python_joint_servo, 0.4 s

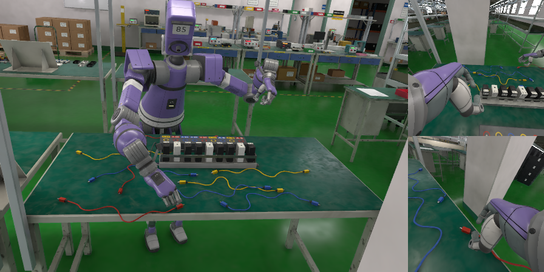R joints 85 26 -28 42 68 -63 -15, 693 -236 38, -9 37 -93, 97 24 0, 11, tips 17 29 107, 18 65 108, 6 43 74, -10 40 66. L joints 35 61 31 123 91 -91 39, 407 302 266, -3 -53 -85, -100 1 3, 11, tips 18 -28 107, 18 -66 108, 6 -43 74, -10 -40 66. Torso joints 411. Base. Camera 1518 -576 692, -81 43 -40, 44 89 7
right.servo_j([1.486, 0.448, -0.489, 0.724, 1.182, -1.105, -0.266])
right.gripper.move(0.011)
right.move_thumb(0.017, 0.029, 0.107)
right.move_index(0.018, 0.065, 0.108)
right.move_middle(0.006, 0.043, 0.074)
right.move_ring(-0.010, 0.040, 0.066)
left.servo_j([0.605, 1.072, 0.537, 2.153, 1.597, -1.583, 0.673])
left.gripper.move(0.011)
left.move_thumb(0.018, -0.028, 0.107)
left.move_index(0.018, -0.066, 0.108)
left.move_middle(0.006, -0.043, 0.074)
left.move_ring(-0.010, -0.040, 0.066)
torso.move(0.411)
base.move(0.000, 0.000, 0.000)

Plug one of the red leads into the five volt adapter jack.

right.servo_j([1.475, 0.444, -0.488, 0.724, 1.179, -1.091, -0.269])
right.gripper.move(0.010)
right.move_thumb(0.017, 0.028, 0.107)
right.move_index(0.017, 0.065, 0.108)
left.move_middle(0.006, -0.043, 0.075)
left.move_ring(-0.010, -0.040, 0.065)
